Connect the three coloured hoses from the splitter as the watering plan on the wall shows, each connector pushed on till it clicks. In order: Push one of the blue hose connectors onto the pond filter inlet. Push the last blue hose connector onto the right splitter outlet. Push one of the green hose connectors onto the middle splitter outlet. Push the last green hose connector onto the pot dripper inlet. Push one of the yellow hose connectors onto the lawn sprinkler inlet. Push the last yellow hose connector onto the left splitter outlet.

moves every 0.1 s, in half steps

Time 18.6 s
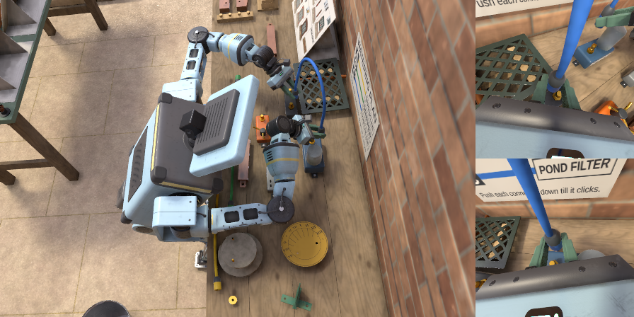C560 R548849468579558520527497404026e503834383 L527853518562561450436502423026e424826581

R478514530505508503500e498468528 L492506490494496499500
R491506515e499480514
R497502505
hold
R500500500502500500500
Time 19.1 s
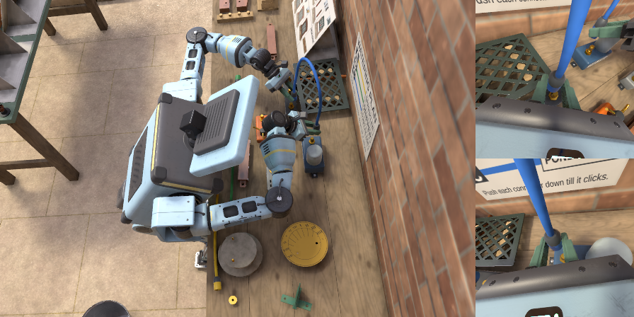C560 R545851473579559518523500403026e503830387 L526854517563559450438500422026e423826581

hold
hold
R504504482
R506506471
R507506477
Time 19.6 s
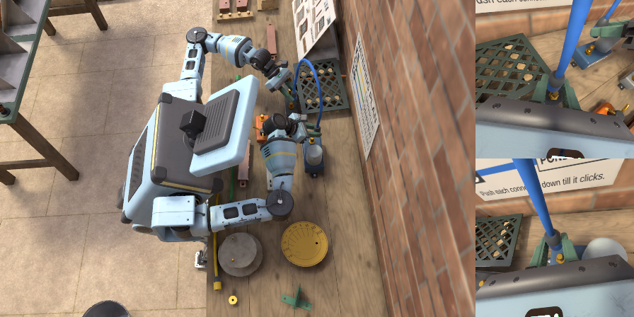C560 R546852469579559519523500403026e503831383 L526854517563559450438500422026e423826581

hold
hold
hold
hold
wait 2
R494500501 L498502500
